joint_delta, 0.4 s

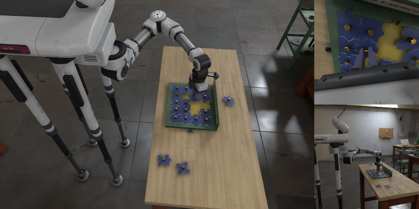R joints -66 100 89 124 82 86 -82, 639 25 30, 0 0 -100, 41 -91 0, 11. Torso joints 584. Base. Camera 510 -759 916, -6 62 -78, 100 9 0

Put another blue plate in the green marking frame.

R500500500500499500500515 B500500500
